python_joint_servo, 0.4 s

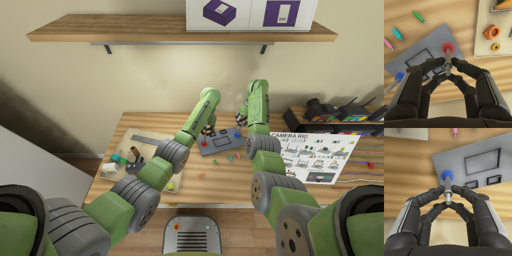R joints 11 40 22 42 133 131 27, 650 -308 983, 0 2 -100, -6 100 2, 8, tips 18 -12 145, 18 13 146, -18 5 145, -18 -4 145. L joints -29 37 29 38 48 -131 -29, 581 -82 984, -1 0 -100, 27 96 -1, 8, tips 19 12 145, 18 -12 145, -18 -5 146, -18 4 146. Torso joints 785. Base. Head 0 52. Camera 109 -1 1625, 61 0 -79, 0 -100 0
right.servo_j([0.198, 0.700, 0.381, 0.739, 2.322, 2.293, 0.477])
right.gripper.move(0.008)
right.move_thumb(0.018, -0.012, 0.145)
right.move_index(0.018, 0.013, 0.146)
right.move_middle(-0.018, 0.005, 0.145)
right.move_ring(-0.018, -0.004, 0.145)
left.servo_j([-0.506, 0.644, 0.503, 0.659, 0.841, -2.286, -0.509])
left.gripper.move(0.008)
left.move_thumb(0.019, 0.012, 0.145)
left.move_index(0.018, -0.012, 0.145)
left.move_middle(-0.018, -0.005, 0.146)
left.move_ring(-0.018, 0.004, 0.146)
torso.move(0.785)
base.move(0.000, 0.000, 0.000)
head.move(0.001, 0.909)

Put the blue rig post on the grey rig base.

right.servo_j([0.219, 0.662, 0.428, 0.749, 2.301, 2.308, 1.360])
right.gripper.move(0.000)
right.move_thumb(0.018, 0.019, 0.126)
right.move_index(0.018, -0.031, 0.114)
right.move_middle(-0.018, -0.035, 0.112)
right.move_ring(-0.018, 0.037, 0.112)
left.servo_j([-0.533, 0.686, 0.359, 0.809, 0.898, -2.376, -1.330])
left.gripper.move(0.000)
left.move_thumb(0.018, -0.016, 0.128)
left.move_index(0.017, 0.030, 0.113)
left.move_middle(-0.018, 0.038, 0.110)
left.move_ring(-0.018, -0.039, 0.109)
torso.move(0.781)
